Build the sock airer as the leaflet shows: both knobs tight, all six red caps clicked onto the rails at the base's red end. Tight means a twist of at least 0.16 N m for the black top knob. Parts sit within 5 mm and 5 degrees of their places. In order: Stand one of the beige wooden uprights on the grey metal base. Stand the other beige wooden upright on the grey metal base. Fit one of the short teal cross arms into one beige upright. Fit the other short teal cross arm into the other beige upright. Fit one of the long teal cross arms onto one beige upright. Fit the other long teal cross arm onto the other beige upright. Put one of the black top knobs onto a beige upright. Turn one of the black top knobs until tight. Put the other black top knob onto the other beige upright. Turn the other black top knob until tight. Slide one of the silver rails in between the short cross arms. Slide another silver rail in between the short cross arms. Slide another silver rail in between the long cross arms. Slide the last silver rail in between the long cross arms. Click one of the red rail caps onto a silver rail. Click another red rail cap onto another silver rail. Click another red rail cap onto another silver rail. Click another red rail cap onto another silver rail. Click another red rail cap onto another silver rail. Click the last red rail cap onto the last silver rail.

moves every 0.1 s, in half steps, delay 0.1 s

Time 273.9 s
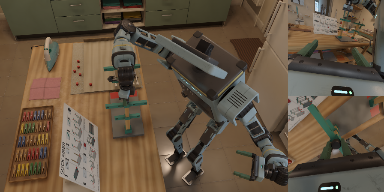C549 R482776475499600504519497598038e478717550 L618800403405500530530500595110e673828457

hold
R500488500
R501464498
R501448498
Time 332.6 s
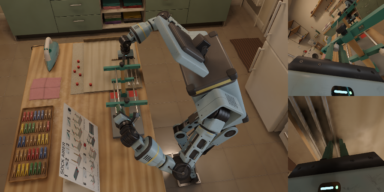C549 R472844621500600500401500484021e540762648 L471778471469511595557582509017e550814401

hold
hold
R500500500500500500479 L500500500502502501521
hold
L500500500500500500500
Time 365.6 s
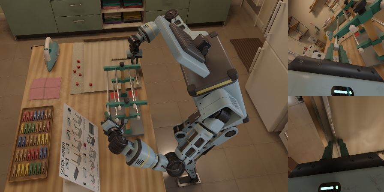C549 R488845623500600500401500486022e553763653 L457779459467516593557582506017e541808403

L497500512500496500500
L494500513
L493502515501498498500
L492502516
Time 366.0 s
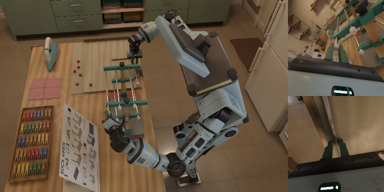C549 R488845623500600500401500486022e553763653 L457778461464516592556582508017e542809403

L492502516
L493502515
L493502515
L493502515
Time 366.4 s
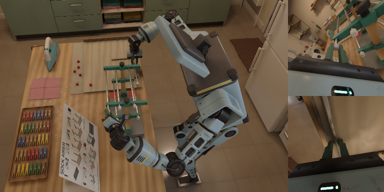C549 R488845623500600500401500486022e553763653 L457778464464515592557582509017e542809404

L493502515
L493502515
L492502516
L491502516
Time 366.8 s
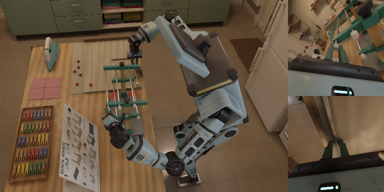C549 R488845623500600500401500486022e553763653 L456778466464515592557582509017e541810405

L491502514
L491502514
L494502513
hold
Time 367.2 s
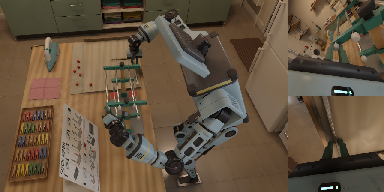C549 R488845623500600500401500485022e553763653 L456778468464515592557582509017e540810407

hold
hold
R502538501500500500478 L494502504498500499521
hold
L495502502500500500500
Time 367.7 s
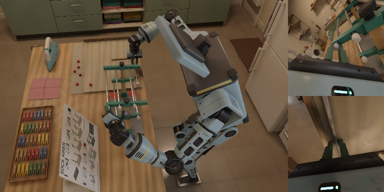C549 R488845623500600500401500486017e553763653 L456778469464516592557582508017e540810407

R498504504500500500503 L494502504
hold
hold
hold
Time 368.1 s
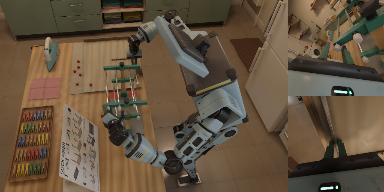C549 R487845623501600500401501485015e553763653 L455778469464516592557582508038e540810407

L500504500
hold
R500504500500500500485
R500502500
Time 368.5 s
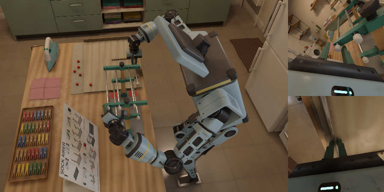C549 R487845623500600500401500485015e554763653 L455778469464516592557582508038e540810407

R500500500
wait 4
R502500501
hold
hold
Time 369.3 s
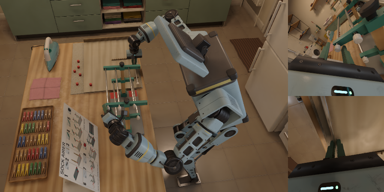C549 R487845623500600500401500485009e554763653 L455778469464516592557582508038e540810407

R502476501 L509498480
R500446500 L520494456
R495416497499500502500 L537486434
R490398493499500502500 L549480422500502500500
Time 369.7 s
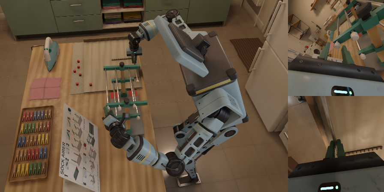C549 R487837624500600500401500485009e555762654 L458777463464516592557582508038e542809404

R481390493500500504500 L560474418501502498500
R474386490499500506500 L566470418503504499500
R470384488498500508500 L572468421
R470384488498500508500 L572466421503504499500
